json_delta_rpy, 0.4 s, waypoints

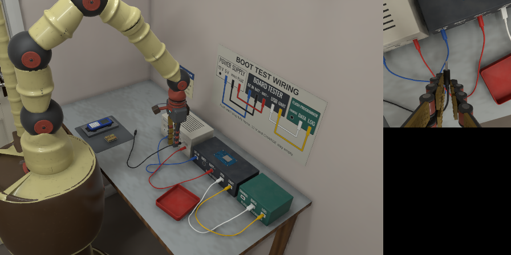R 492 -42 159, 0 0 -100, -10 -100 0, 10. Base. Camera -39 -1039 1065, 42 69 -59, 88 -47 8

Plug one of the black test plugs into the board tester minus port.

{"arm": {"position": {"x": 43.9, "y": -57.2, "z": -80.1}, "rotation": {"roll": -0.5, "pitch": -0.4, "yaw": 16.3}, "grip": 0.00}, "base": {"forward": 0.2, "left": -0.2, "turn_left": 0.0}}
